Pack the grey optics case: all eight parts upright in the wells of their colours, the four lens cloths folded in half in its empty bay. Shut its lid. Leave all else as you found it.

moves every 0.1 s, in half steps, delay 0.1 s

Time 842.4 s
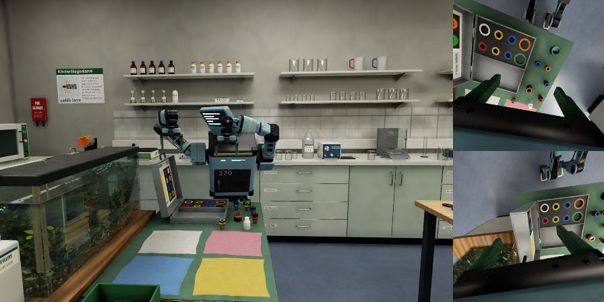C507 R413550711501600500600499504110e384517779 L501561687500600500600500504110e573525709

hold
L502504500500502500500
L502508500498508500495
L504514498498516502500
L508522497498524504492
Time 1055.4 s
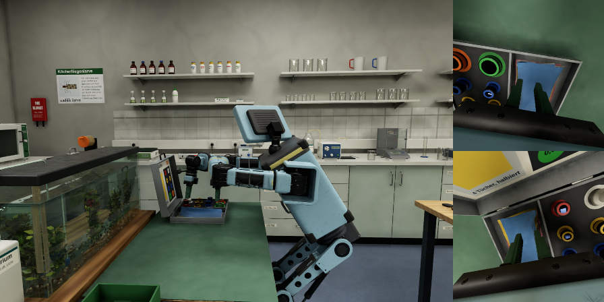C507 R444614666484598491518512598025e507572724 L487617657492600500482499402024e494564578

R518452500503530494500 L513474443500528500500
R518458504499530492500 L511480445498528496500
R517462507499530492500 L511484445498528496500
R517460507499532492500 L511484445498528496500
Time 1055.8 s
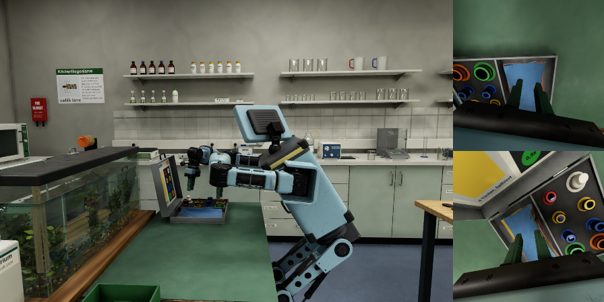C507 R448604666486599496540509591025e507567723 L490612644493600502462499408024e493563565

R518460504499532492500 L511484445498528496500e504494448
R517460507501530492500 L513484445498528496500e506492449
R517462507501530492500 L513484445496528496500e508490449
R516462505499530492500e504464498 L511484445496528496500e508498451
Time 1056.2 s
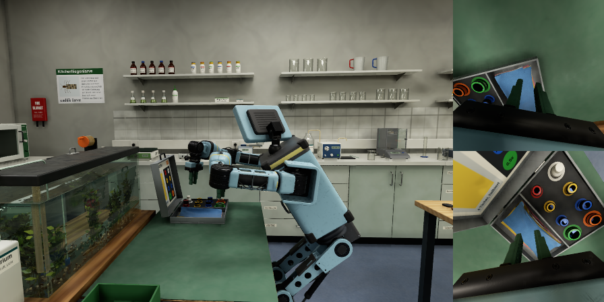C507 R451595668492600499561506579025e507562722 L493608632496600502443499418024e495561553

R516460505497530492500e508458499 L511484445498528496500e512498449
R513460507498532494500e510456503 L513486443498530496500
R504452506498532498500e512454501 L511484443498530498500
R497450506496532502500e510458497 L513488443498530498500
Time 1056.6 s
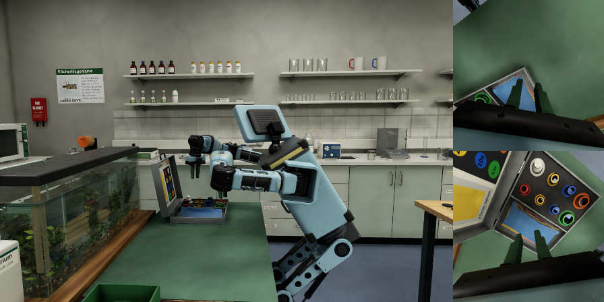C507 R454586669495600499579504562025e509552722 L496604620498600501426500433024e498561541

R487450507497530508500e508470497 L513490443498530498500
R479450508495526514500e506478499 L511490445498530498500
R470448507494524519500e508474499 L510494449498528498500
R464452507494524521500 L510496451498526498500
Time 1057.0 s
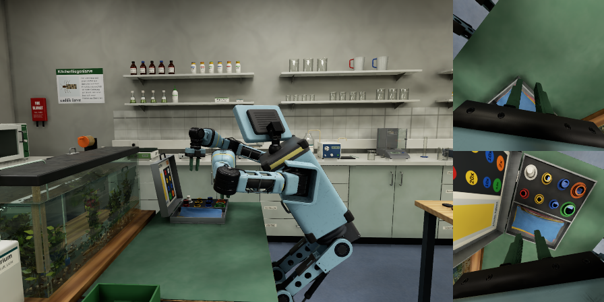C507 R451575670487599497589513543025e511546722 L499602608500600501412500452024e502562530

R462450505494522523500 L510496453498526500500
R462450505494522523500 L510498455500526500500
R460450507496522522500 L510498455500526500500
R460450507496522522500 L508498455498524500500
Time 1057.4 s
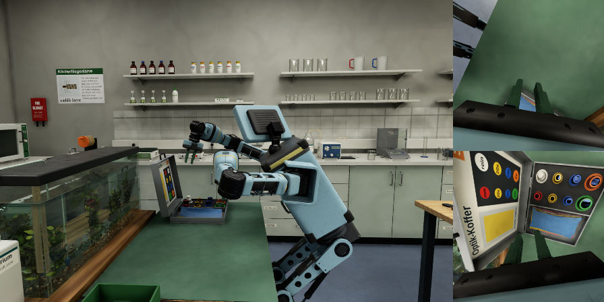C507 R442564672470595497592529526025e512541721 L501601597500600501405500470024e507564521

R460450507494520525500 L508496455498524500500
R460450507494520525500 L510496455500526500500
R461450509494522525500 L510498455500526500500
R460450507494522525500 L508498455500524500500
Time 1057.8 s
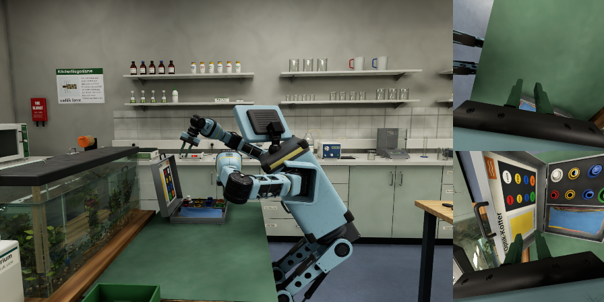C507 R434553674454589499588546510025e513538718 L503601587500600500401500489024e514566512

R451458508496520524500 L509498459500522500500
R441466509496516526500 L507498467498518500500
R434482508498510526500 L504498480498512500500
R436498505500504522500 L501498492
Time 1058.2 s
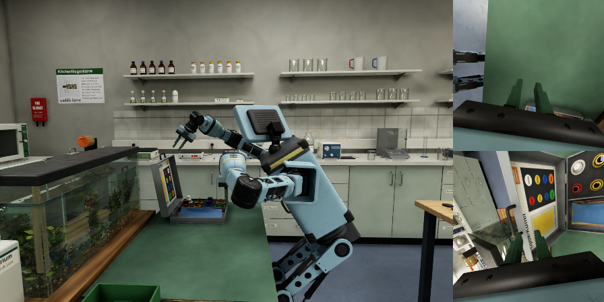C507 R422544675438578503578562496025e512537714 L505600579500600500400500505024e519567506

R452504504501502516500
R472504502501500510500
R488502501
L500500500
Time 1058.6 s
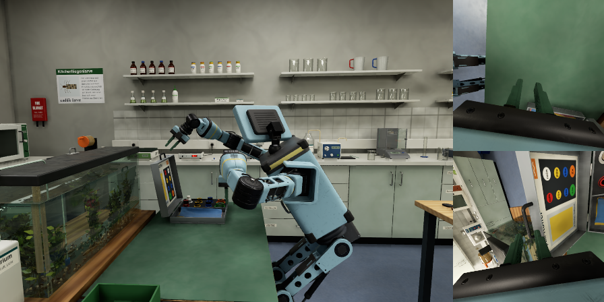C507 R413545676430571504571570496025e510539712 L505600579500600500400500506024e519567506

R498500500
hold
hold
R496506500
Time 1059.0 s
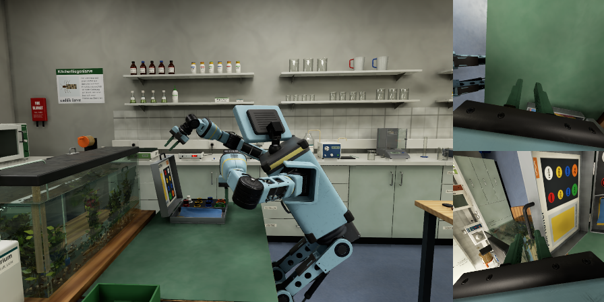C507 R413545676430571504571570496025e510539711 L505600579500600500400500506024e519567506

R488512501
R480520502
R476526502
R474528502
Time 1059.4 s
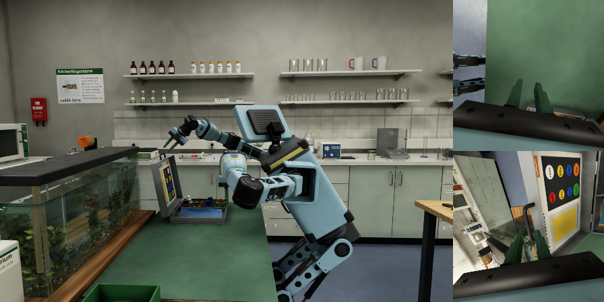C507 R410548676430571504571570496025e509541709 L505600579500600500400500506024e519567506

R472526504
R476524504
R480522502
R486514501
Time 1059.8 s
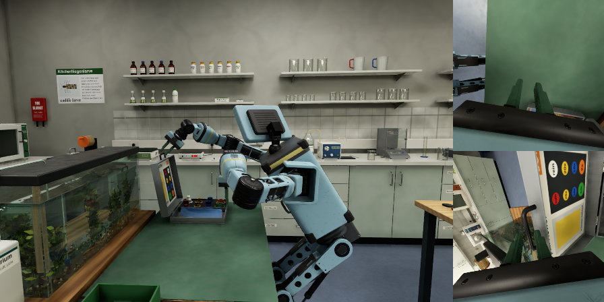C507 R404554677430571504571570496025e507544706 L505600579500600500400500506024e519567506

R490508501
hold
hold
R500500500500500502495
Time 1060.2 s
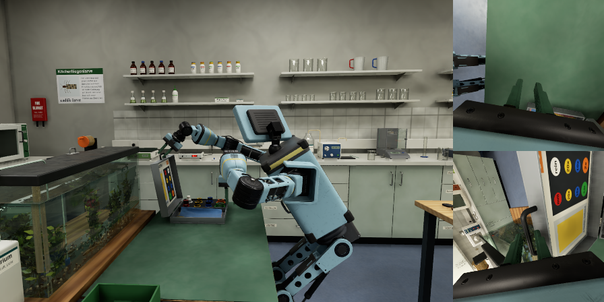C507 R403555677430571504571570496025e507544705 L505600579500600500400500506024e519567506

hold
R500500500500500500495
R500500500
R500500500500500500495
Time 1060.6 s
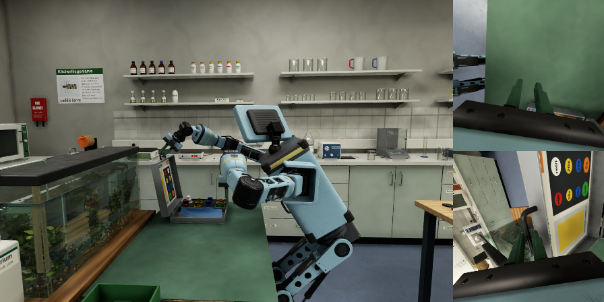C507 R403555677430571504571571496016e507544705 L505600579500600500400500506024e519567506

hold
R500500500500500500497
hold
hold
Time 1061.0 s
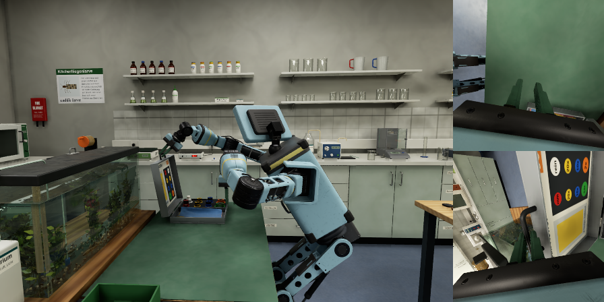C507 R403555677430571504571570496010e507544705 L505600579500600500400500506024e519567506

R498498500500500500500
R498498500500500500497
hold
hold
R504498500
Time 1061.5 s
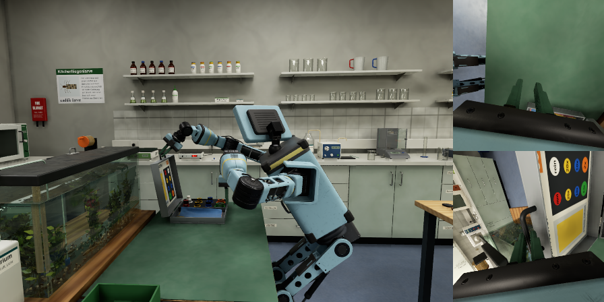C507 R403555677430571504571570496010e507544705 L505600579500600500400500506024e519567506

R512496499
R526494498500500498500
R538492499500498496500e509488533
R548492498501498494500e515484539
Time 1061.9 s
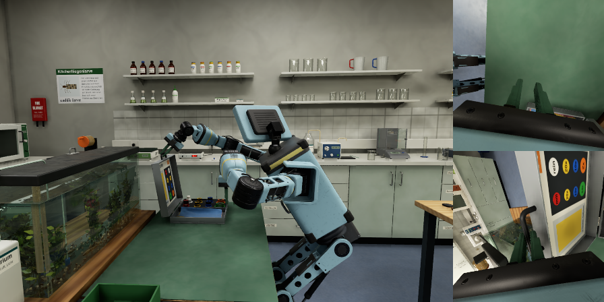C507 R406555677430572504572570495010e508543711 L505600579500600500400500506024e519567506

R556492497501500494500
R566494496501500494500
R572498496501500492500
R574504496501500492500
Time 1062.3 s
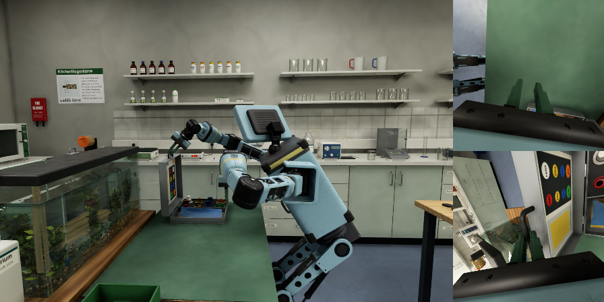C507 R419553676433574504574567495010e512542721 L505600579500600500400500506024e519567506

R576508496501498492500
R578512495499498490500
R578518495499500490505e521494536
R576522498501500490500
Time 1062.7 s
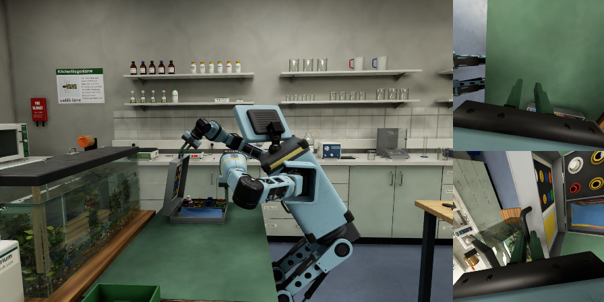C507 R436554675437578503577563495010e516541730 L505600579500600500400500506024e519567506

R574526498501500490500
R568528498501500490500
R560530499501500490500
R548528498
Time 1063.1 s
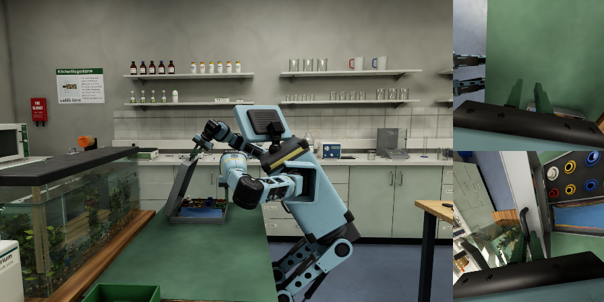C507 R452559674441581503581559495010e520542736 L505600579500600500400500506024e519567506

R534524499499500494500
R516516501
R502508502
hold
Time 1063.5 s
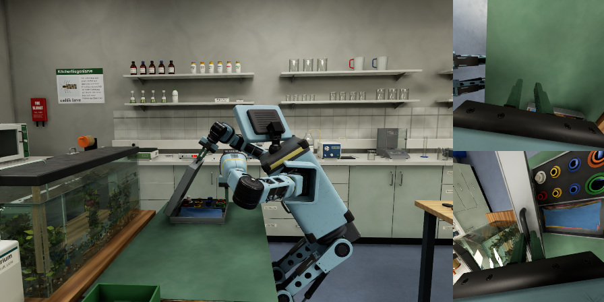C507 R459562673444583503582556495010e521543738 L505600579500600500400500506024e519567506

hold
R506510503502500498500
R518516502
R530522501500500496500
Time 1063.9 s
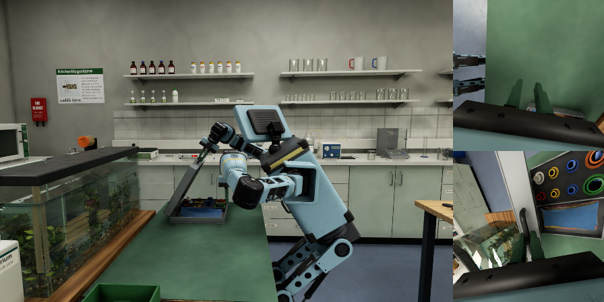C507 R462563673444583503583556495010e521543739 L505600579500600500400500506024e519567506

R538526501499500494500e509502513
R546532500501500492500
R552536502501500492500
R554542501499500492500
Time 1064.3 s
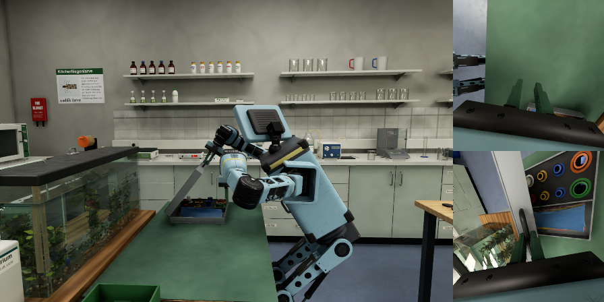C507 R472570672448585503585553495010e523545742 L505600579500600500400500506024e519567506

R554546501499500492500
R552550502501500492500
R550552502501502492500
R548556502501502490500e503516512
